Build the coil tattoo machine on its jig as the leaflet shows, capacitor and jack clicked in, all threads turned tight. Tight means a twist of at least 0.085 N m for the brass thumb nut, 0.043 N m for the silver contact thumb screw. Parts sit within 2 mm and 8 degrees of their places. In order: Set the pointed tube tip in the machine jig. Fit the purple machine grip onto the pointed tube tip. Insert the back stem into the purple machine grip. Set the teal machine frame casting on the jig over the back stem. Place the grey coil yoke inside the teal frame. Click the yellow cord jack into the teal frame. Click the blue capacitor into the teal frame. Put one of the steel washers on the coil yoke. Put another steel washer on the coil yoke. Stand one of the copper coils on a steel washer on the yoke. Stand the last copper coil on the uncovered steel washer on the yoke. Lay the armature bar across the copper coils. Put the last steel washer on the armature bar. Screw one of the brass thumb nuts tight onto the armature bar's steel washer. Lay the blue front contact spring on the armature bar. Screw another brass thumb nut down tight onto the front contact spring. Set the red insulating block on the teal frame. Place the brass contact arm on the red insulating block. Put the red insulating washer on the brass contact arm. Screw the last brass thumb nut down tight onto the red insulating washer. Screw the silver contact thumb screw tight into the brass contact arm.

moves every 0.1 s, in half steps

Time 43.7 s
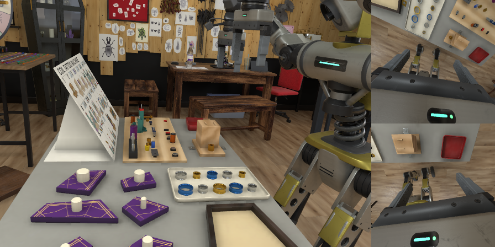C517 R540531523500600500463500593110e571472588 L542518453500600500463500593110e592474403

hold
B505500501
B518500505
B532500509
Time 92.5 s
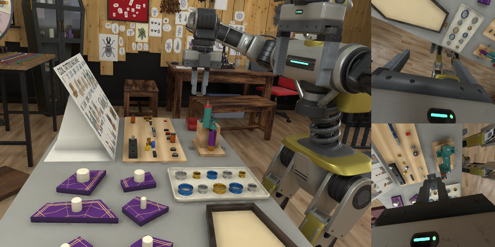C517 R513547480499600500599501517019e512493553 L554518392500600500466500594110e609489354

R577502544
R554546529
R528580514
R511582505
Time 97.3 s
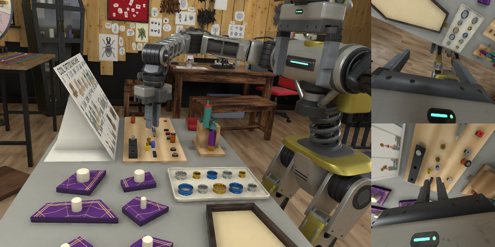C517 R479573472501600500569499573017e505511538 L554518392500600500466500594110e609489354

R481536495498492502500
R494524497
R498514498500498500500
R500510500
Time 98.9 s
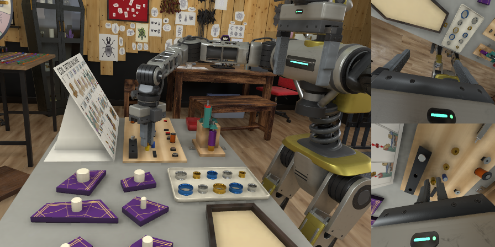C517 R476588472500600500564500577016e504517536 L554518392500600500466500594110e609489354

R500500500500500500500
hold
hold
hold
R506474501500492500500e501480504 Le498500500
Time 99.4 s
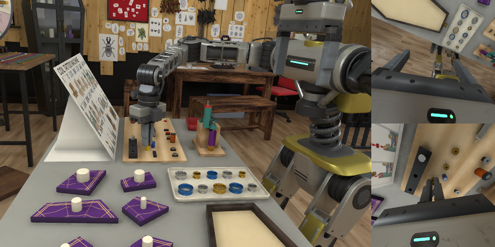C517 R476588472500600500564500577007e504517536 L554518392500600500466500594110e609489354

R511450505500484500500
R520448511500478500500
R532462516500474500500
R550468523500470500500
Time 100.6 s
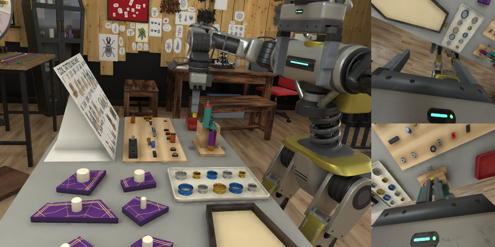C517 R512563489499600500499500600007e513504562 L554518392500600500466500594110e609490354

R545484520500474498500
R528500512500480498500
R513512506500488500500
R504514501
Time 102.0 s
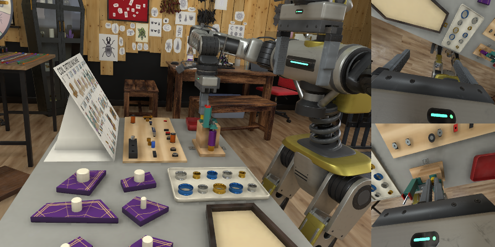C517 R519566492500600500482500598007e515506564 L554518392500600500466500594110e609490354

R500512502
R500508500
hold
hold
R500502500498500500510
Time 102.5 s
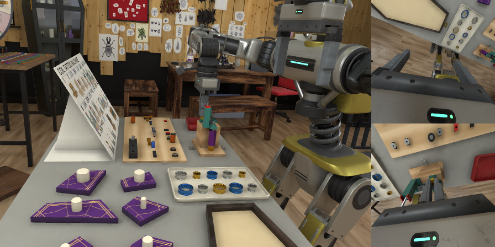C517 R519567493500600501482499598007e514507564 L554518392500600500466500594110e609490354

R500502500498500500505
hold
hold
hold
hold
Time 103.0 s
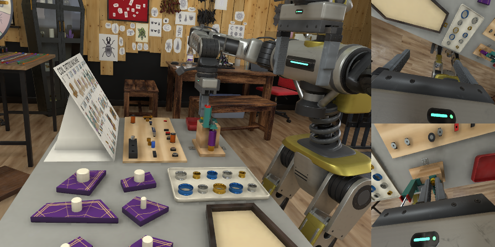C517 R519567493500600500482500598012e515507565 L554518392500600500466500594110e609490354

R496480499500502500500
R487466496500504500500
R470478488500510500500
R451500481502516500509e487496478
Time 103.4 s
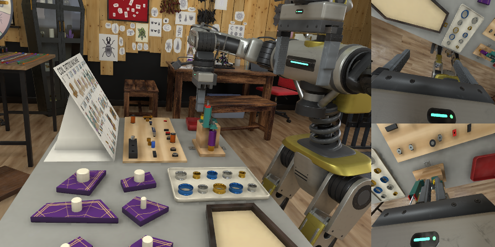C517 R516563491500600500486500599012e514505564 L554518392500600500466500594110e609490354

R427518472502524498500e481500466
R410524464500528500500e478506457
R404528463500530500500e477510453
R404528463498532502500
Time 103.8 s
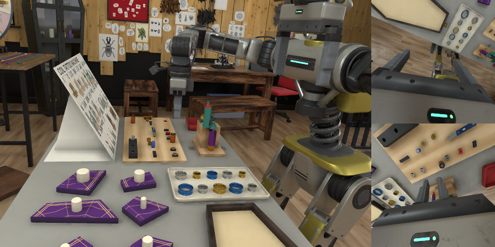C517 R498567484501600501506499600021e510506555 L554518392500600500466500594110e609489354

R412528466498532502500
R425532472500530502500
R449544479500524502500
R470550488500518500500
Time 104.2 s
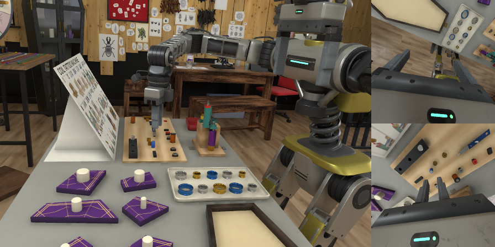C517 R482576478500600500529499596021e506510545 L554518392500600500466500594110e609489354

R487542496500512500500
R496528499498508502500
R500516500
R500510500500502500500
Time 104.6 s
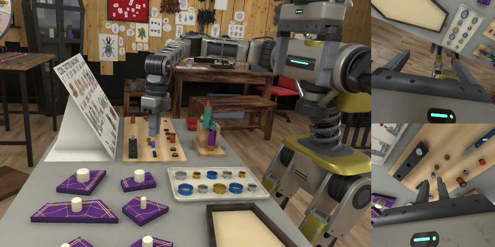C517 R481582477500600500533500594021e506513544 L554518392500600500466500594110e609489354

hold
hold
hold
R500512502
R500524502
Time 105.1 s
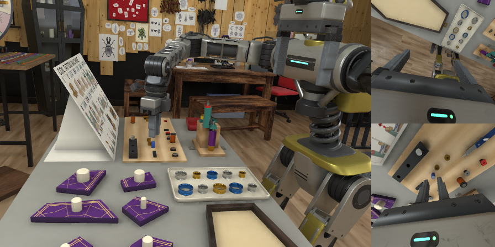C517 R481583477500600500534500594021e506514544 L554518392500600500466500594110e609489354

R500528500
R500524498
R500520500
R500518500
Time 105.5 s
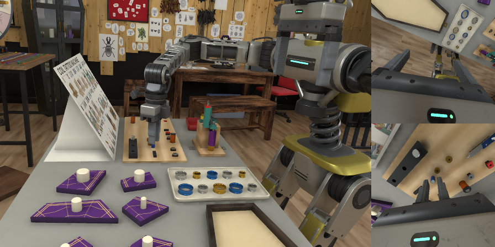C517 R481588477500600500534500594021e506517543 L554518392500600500466500594110e609489354

R500512500
hold
hold
R500500500500500500479
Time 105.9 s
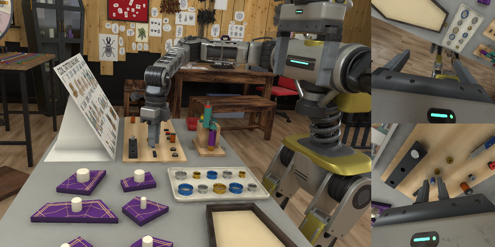C517 R480590477500600500534500594021e506517543 L554518392500600500466500594110e609489354

hold
hold
hold
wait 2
R506472501500498500500
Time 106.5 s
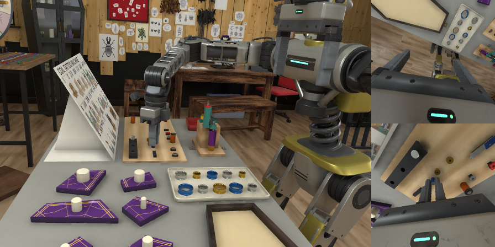C517 R480590477500600500534500594010e506517543 L554518392500600500466500594110e609489354

R515444504500494500500
R534430511500488500500e508462527
R557432520500484500500e514460541
R574434526500482500500e519462548
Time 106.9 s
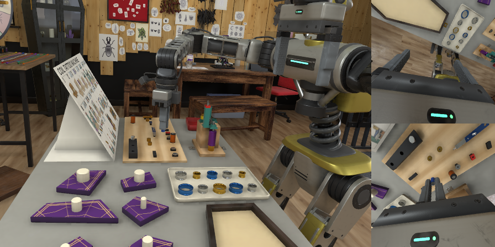C517 R490575480499600500525501597010e507510549 L554518392500600500466500594110e609489354

R583434529500482498500
R585432529502482498500
R585434531502482498500
R585434531502480500500
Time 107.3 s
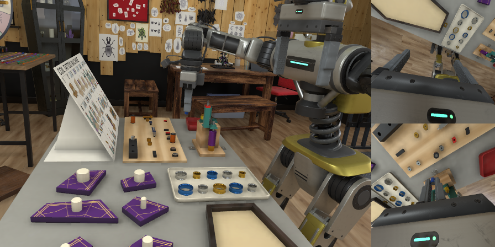C517 R508560487500600500511500599010e512504558 L554518392500600500466500594110e609490354

R587434528500482500500
R587436528500482498500
R580446527502480498500e519470522
R564494522502480498500
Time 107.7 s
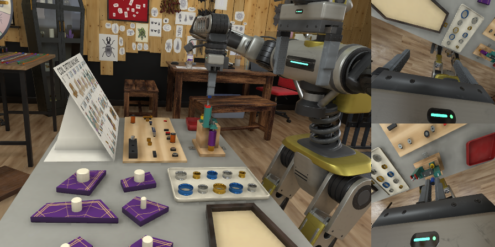C517 R525548493499600500496500600010e516498564 L554518392500600500466500594110e609490354

R544544514500478498500
R521570507500482498500
R506568501500486498500
R502550500500492500500
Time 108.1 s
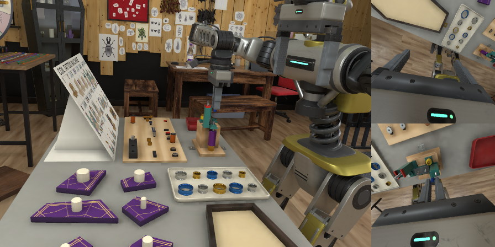C517 R530562494501600500484500599010e516503565 L554518392500600500466500594110e609490354

R500530500500496500500
R500516500
R500510500
hold
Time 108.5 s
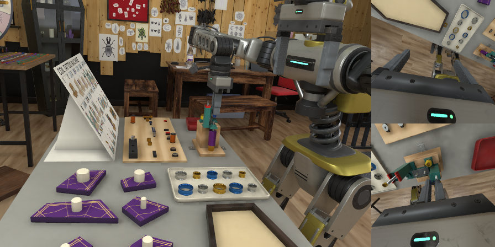C517 R530566494500600500483500599010e515506565 L554518392500600500466500594110e609490354

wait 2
R498502500
R498508500
R500512500
R500512500
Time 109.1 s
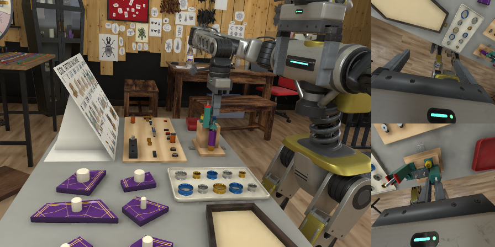C517 R529567494500600500483500599010e515507565 L554518392500600500466500594110e609490354

R500510500
R500508500
hold
hold
R500508500
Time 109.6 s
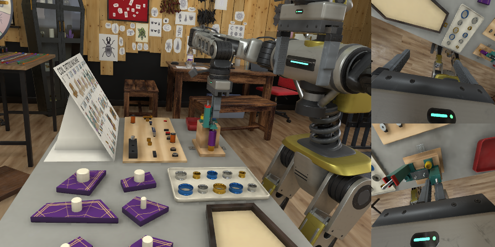C517 R529568494500600500483500599010e515507565 L554518392500600500466500594110e609489354

R500514500e499496496
R500518500e498502500
R500522500500500500500e498510498
hold
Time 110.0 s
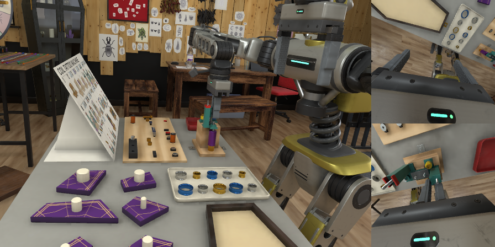C517 R529568494499600500483500599011e515507565 L554518392500600500466500594110e609489354

hold
hold
hold
R502510502
R502502502
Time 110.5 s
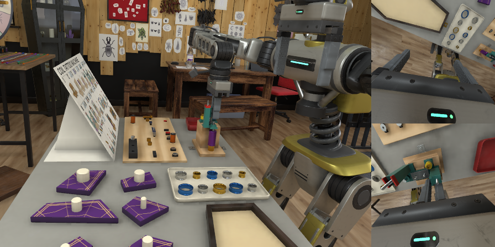C517 R529569494499600500483500599010e515507565 L554518392500600500466500594110e609490354

R502500502
R500500500500500500510
R500500500500500500505
hold
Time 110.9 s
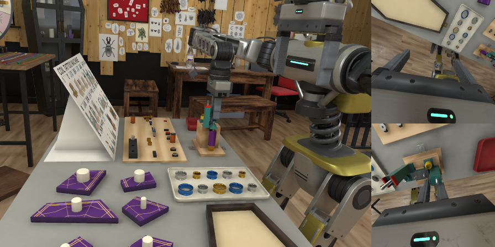C517 R529569494500600500483500599015e515507565 L554518392500600500466500594110e609490354

hold
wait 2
R500484500
R502472500
R502478500
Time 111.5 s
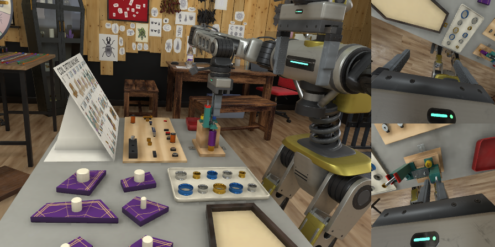C517 R530566494500600500483500599015e515506565 L554518392500600500466500594110e609490354

hold
hold
R498500500500500500484
hold
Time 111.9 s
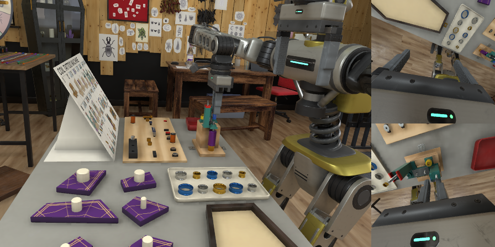C517 R530565494500600500483500599004e515505565 L554518392500600500466500594110e609490354

R500500500
hold
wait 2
R500504500
R500508500
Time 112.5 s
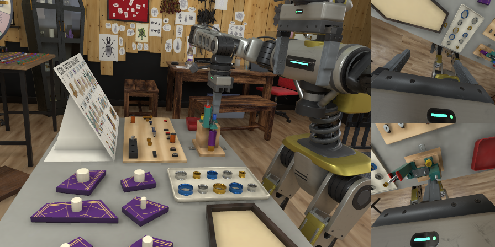C517 R530565494500600500483500599000e515505565 L554518392500600500466500594110e609490354

R500508500
hold
R500500500
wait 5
R500508500
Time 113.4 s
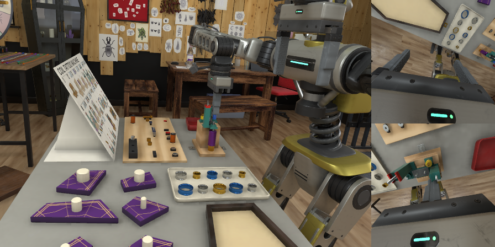C517 R530566494500600500483500599000e515506565 L554518392500600500466500594110e609490354

R500514500
R500520500
R500524500
hold
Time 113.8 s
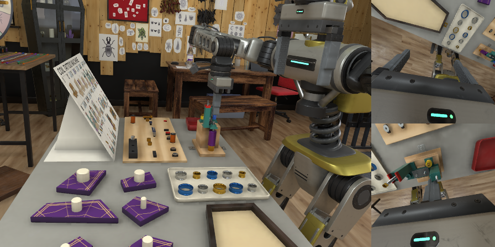C517 R530566494499600500483500599000e515506565 L554518392500600500466500594110e609489354

hold
R502512500
R502502500
R502500500
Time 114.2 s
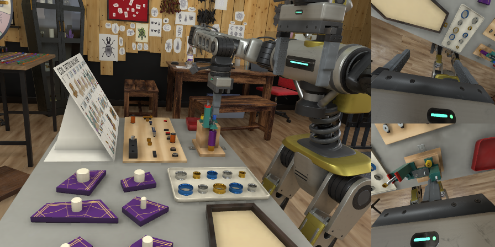C517 R530566494499600500483500599000e515506565 L554518392500600500466500594110e609490354

hold
hold
hold
R500478500
R498452500
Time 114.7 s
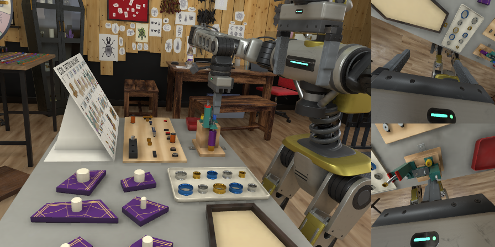C517 R530564494500600500483500599000e515505565 L554518392500600500466500594110e609490354

R489424495
R478414487
R450444471500504500500e492474475
R423488454500508500524e480490460
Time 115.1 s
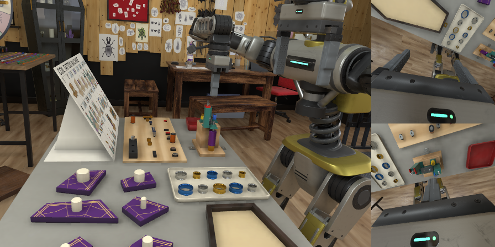C517 R524549491500600500484500599000e515499563 L554518392500600500466500594110e609490354

R412526448502508500500e473506451
R414550449500508500500e473520451
R419566455500510500500e475526453
R426574458500510500500
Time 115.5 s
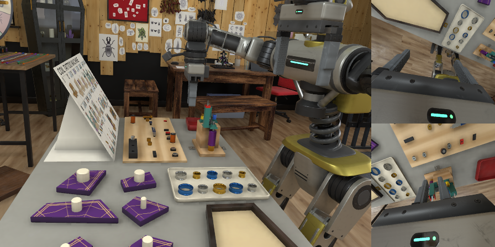C517 R506558480501600500491500600024e510502552 L554518392500600500466500594110e609490354

R439588464500510502500
R454596472498508502500
R472592484498506502500
R487580494500506502500
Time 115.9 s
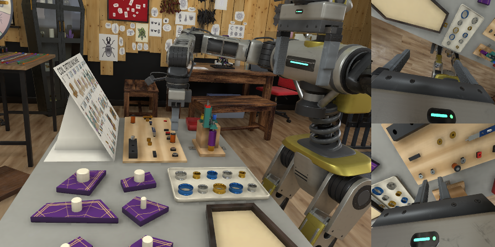C517 R496574474501600500497500600024e506511545 L554518392500600500466500594110e609490354

R496558499500504500500
R500534500498502500500
R500518500
R500510500500502500500
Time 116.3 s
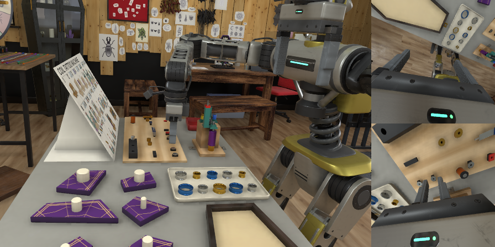C517 R495585474500600500499500600024e506515544 L554518392500600500466500594110e609490354

hold
hold
hold
R500512500
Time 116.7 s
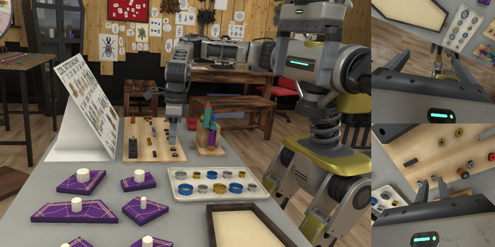C517 R495586474500600500500500600024e506515544 L554518392500600500466500594110e609490354

R500524500
R500528500
R500522500
R500512500
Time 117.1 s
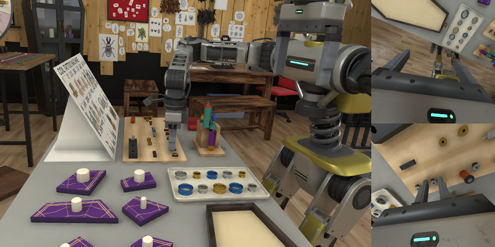C517 R495591474500600500500500600024e506518543 L554518392500600500466500594110e609490354

hold
hold
R500500500500500500476
hold
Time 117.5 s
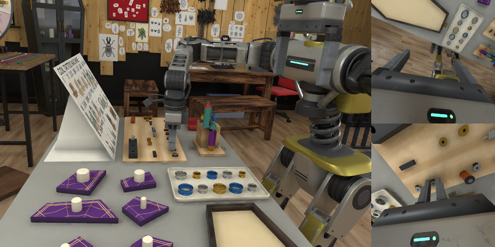C517 R495591474500600500500500600014e506518543 L554518392500600500466500594110e609490354

hold
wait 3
R502472502500510500500
R504442501500520500500
R513418504500528500500e504458512
